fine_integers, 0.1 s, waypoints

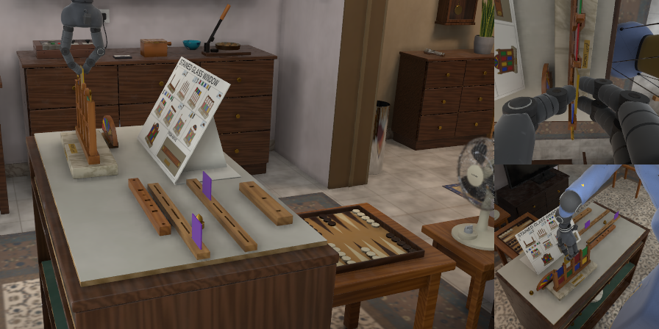R 559 9 276, -6 0 -100, -100 0 6, 0, tips 0 -11 177, 15 10 178, -15 10 178. Base. Camera 349 -1748 610, 36 87 -34, 93 -37 4
55938,921,27614,21884,-21974,-637,0,0,-1099,17660,1517,1014,17815,-1517,1004,17839,0,0,0

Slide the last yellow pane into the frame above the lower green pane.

55929,943,25856,21958,-22041,-474,0,0,-352,17304,1517,426,17601,-1517,432,17564,3,74,4
